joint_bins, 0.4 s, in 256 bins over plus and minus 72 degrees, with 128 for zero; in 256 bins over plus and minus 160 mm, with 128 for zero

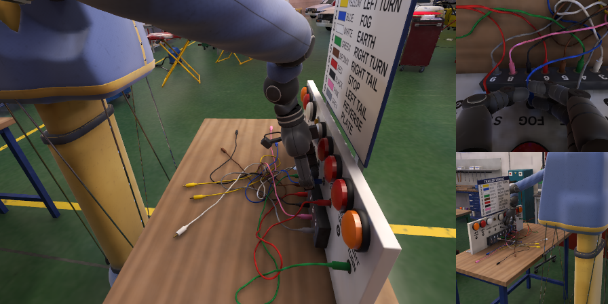R joints 86 49 -109 114 -63 -29 66, 736 -275 127, 34 -3 -94, 9 100 0, 1, tips 0 -16 161, 15 2 160, -15 11 160. Torso joints 893. Base. Camera 624 -799 538, -16 83 -53, 99 16 -6

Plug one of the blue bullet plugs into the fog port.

128 127 129 125 128 129 126 1 128 128 128 128 128 128 128 128 128 128 128 128 128
